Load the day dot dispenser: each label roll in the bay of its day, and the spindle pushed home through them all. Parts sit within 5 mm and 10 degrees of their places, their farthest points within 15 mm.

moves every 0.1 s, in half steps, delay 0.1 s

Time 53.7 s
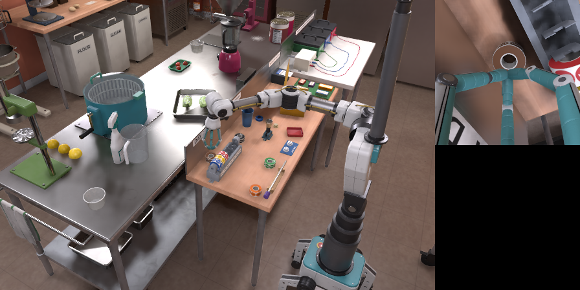C539 R492808625493600503503503400000t500494700i505503700m495503700e589734632

R502500499
R504512499m507496497
R504530499
R504546499502500499500
R502554499
R501552496
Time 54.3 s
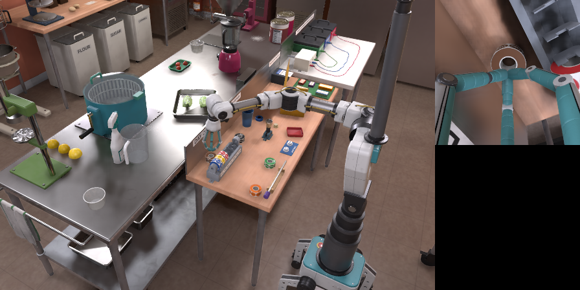C539 R493813626494600503503503400000t500495699i505503700m495503700e590737632

R501544496500500500500
R502532499
R504520501
R508510510
R515502522
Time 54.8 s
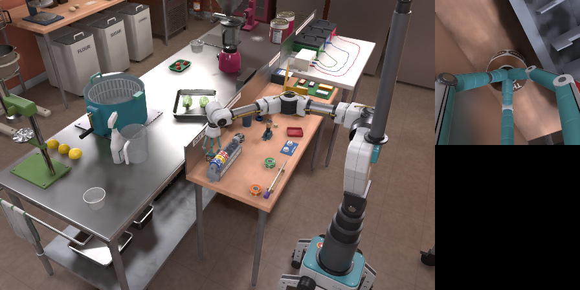C539 R493822626494600503503504400000t500495699i505503700m495503700e589742631

R524500538i494496497
R531500551t500507498i491494497m510494496e525498543
R534500557t500512495i485491493m516491492e528496546
R535500560t500514494i481489491m520489490
R535500560
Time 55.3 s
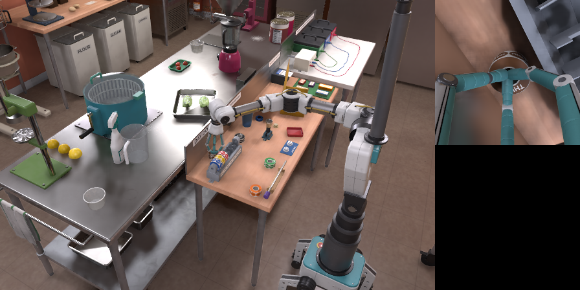C539 R497822634494600504503504400000t500495699i504503700m495503700e593742638

R537498562
R535498560
R535498562
R535498560
R535498560
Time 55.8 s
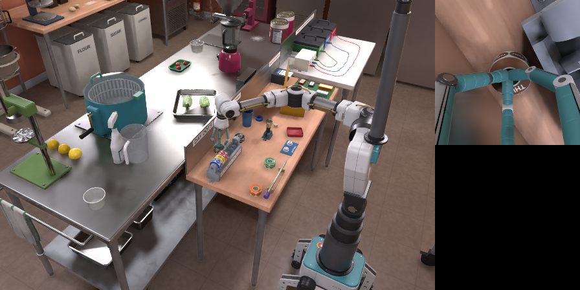C539 R504822647494600503503504400000t500496699i504503700m496503700e601742647

R534498557e528496529
R531498552
R525498543
R518498529
R510490517
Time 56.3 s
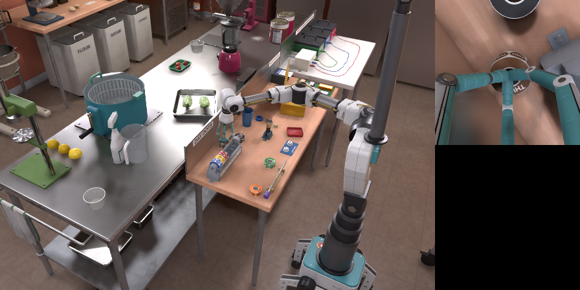C539 R510822658494600503503504400000t500496699i504503700m496503700e607741654

R507482506i483489491m518489491
R502470499t500501498i494496495m507496495
R503464497t500478501i516508500m484509500
R503460497501498502500t500469501i531518500m469518500
R505460495503496505500t500467501i531518501m469518501
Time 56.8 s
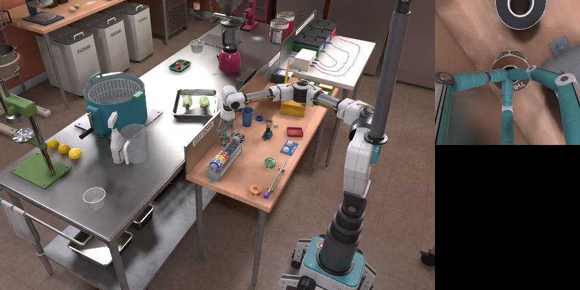C539 R512819661494600503503504400004t500490698i506504698m494503698e609740656

R507460496504492509500i518510500
R510462494505488514500t500493500
R512466493508482520500
R514476493511478525500e561494545
R512490493511480523500
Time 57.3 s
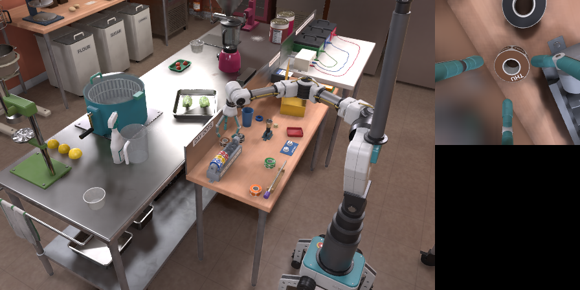C539 R512811661486599506509507401073t500457700i537521699m463521699e615737661

R510504494508484518500
R506508493505490512500
hold
R501500496
hold
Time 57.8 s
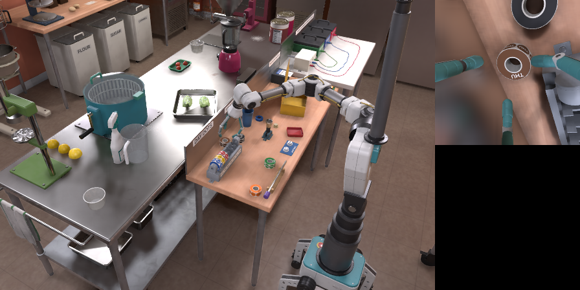C539 R513811660474596510518515403073t500457700i537521699m463521699e624737667

hold
hold
R503510495
R504526493
R504542493498500500500
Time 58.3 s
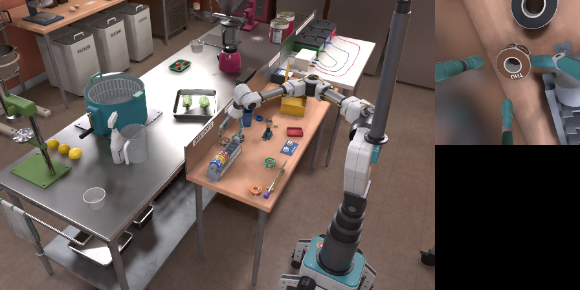C539 R513812660473596510518515403073t500457700i537521699m463521699e624738667

R503550495
R503550497
R501546496
R501536496
R501524496
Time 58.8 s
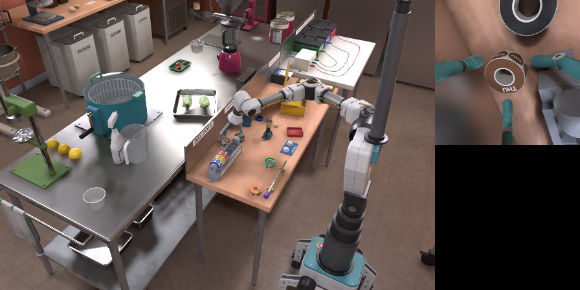C539 R514822660474596509518514403073t500457700i537521699m463521699e624743666

hold
hold
R500498498
hold
hold
Ri500501500
hold
hold
R500496498
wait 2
Rt500505500i496497500m504498500
hold
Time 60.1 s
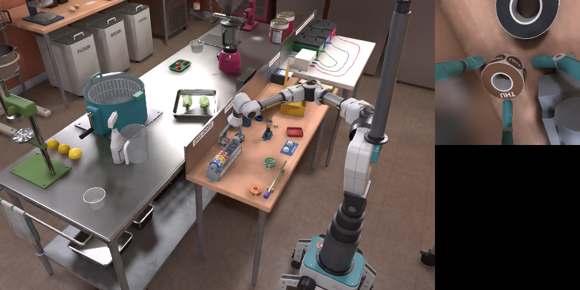C539 R514825660474596509518514403073t500457700i537522699m463521699e624744666

Rt500505500i496497500m504498500
Rt500505500i496498500m504498500
Rt500505500i496498500m504497500
Rt500500499i496498500m499500500
Rt500499500i496498500m499500500
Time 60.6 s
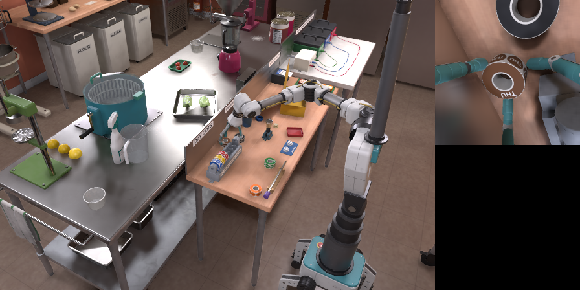C539 R514825660473596509518514403061t500464700i531518699m467520699e624744666

Ri496498500
Ri496498500
Ri496497500
Ri496497500
Rt500504499i497498499m504497499
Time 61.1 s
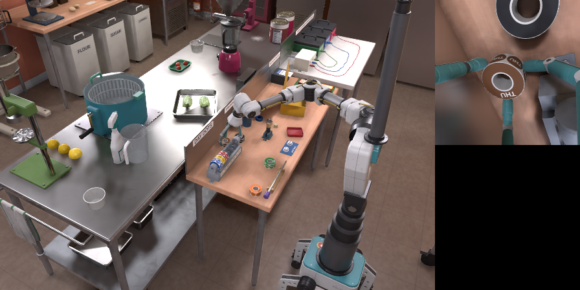C539 R514825660474596509518514403058t500463700i525515700m466520700e624744666

Rt500509498i491495497m511493498
Rt500514497i484491495m518490496
R500488498t500514497i483490495m519489496
R500470498m518489496
R500442498498502500500i484491495
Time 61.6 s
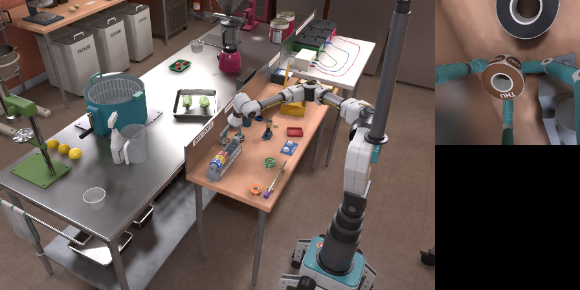C539 R514825660474596509518514403053t500465699i523513699m468520699e624744666

R501414496490508498500e494460501
R499402496481516493500e487454495
R497404495474522490500
R496422493468526486500
R496436489464528485500
